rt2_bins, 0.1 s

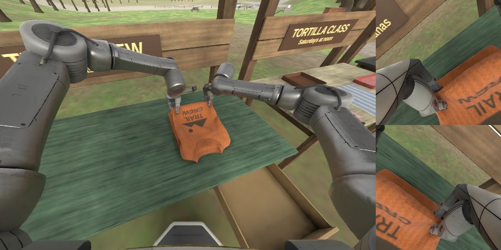R 775 -120 942, -9 -3 -100, 93 34 -9, 6, tips 15 32 135, 25 53 135, 3 54 136, -11 51 131. L 708 67 942, -9 -3 -100, -94 -34 9, 4, tips 15 -32 135, 25 -52 135, 9 -53 136, -11 -52 131. Base. Head 0 46. Camera 138 -1 1410, 69 0 -72, 0 -100 0

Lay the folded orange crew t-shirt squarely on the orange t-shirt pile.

0 132 130 124 128 128 128 255 128 128 128 128 128 128 128 128 128 128 128 128 132 130 124 128 128 128 255 128 128 128 128 128 128 128 128 128 128 128 128 128 128 128 128 128
